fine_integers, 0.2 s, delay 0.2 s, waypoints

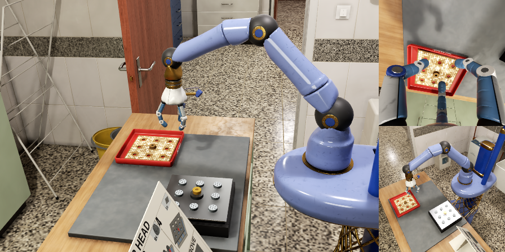R 591 -132 143, 2 0 -100, 28 96 0, 59, tips 0 -38 147, 33 19 146, -33 19 147. Base. Camera 287 1148 841, 17 -86 -48, -98 -17 -5
59149,-13208,14297,4459,30887,27,5947,0,-3785,14662,3257,1883,14624,-3261,1898,14659,0,0,0

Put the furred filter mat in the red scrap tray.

53054,-13068,16315,4513,30973,50,5965,0,-3806,14692,3295,1922,14642,-3290,1937,14707,14,-12,-10
